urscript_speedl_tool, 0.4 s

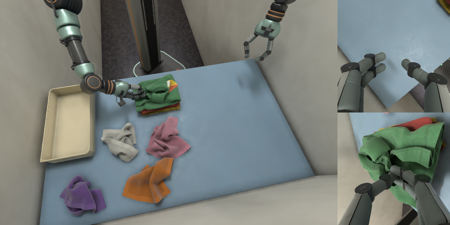R -128 676 400, 76 62 20, -60 79 -16, 0, tips 0 -2 145, 12 2 147, -12 7 147. L 376 553 515, -17 90 -41, -84 8 53, 29, tips 0 23 145, 12 -22 147, -12 -22 147. Base. Camera 760, 0 92 40, 100 0 0

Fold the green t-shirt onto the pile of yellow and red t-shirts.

speedl(in_tool([0.000, -0.002, -0.004, -0.12, 0.00, 0.00]), a=5) # right
rq_move(226) # right
set_thumb([0.000, -0.113, 0.049]) # right
set_index([0.000, 0.101, 0.035]) # right
set_middle([0.000, 0.093, 0.032]) # right
speedl(in_tool([0.000, 0.000, 0.000, 0.00, 0.00, 0.00]), a=5) # left
rq_move(198) # left
set_thumb([0.000, 0.000, 0.000]) # left
set_index([0.000, 0.000, 0.000]) # left
set_middle([0.000, 0.000, 0.000]) # left
set_base([0.000, 0.000, 0.000])
